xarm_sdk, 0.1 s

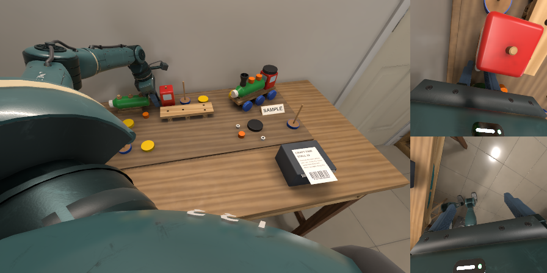R 402 -289 211, 1 -1 -100, 1 -100 1, 110. L 447 620 26, 15 -12 -98, -63 -77 -1, 26. Base. Head 40 49. Camera 89 50 528, 51 42 -75, 64 -77 0
right.set_servo_cartesian([402.3, -288.5, 211.0, 179.5, -0.7, 0.4])
right.set_gripper_position(850)
left.set_servo_cartesian([447.2, 620.1, 25.6, -179.6, -11.0, -39.4])
left.set_gripper_position(202)
base.move(0.0, 0.0, 0.0)
head.move(40.0, 48.7)

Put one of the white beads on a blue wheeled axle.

right.set_servo_cartesian([402.3, -288.6, 211.0, 179.5, -0.7, 0.4])
left.set_servo_cartesian([447.2, 619.9, 23.0, -179.5, -11.0, -39.4])
base.move(-0.2, 0.0, 0.0)
head.move(39.9, 48.7)
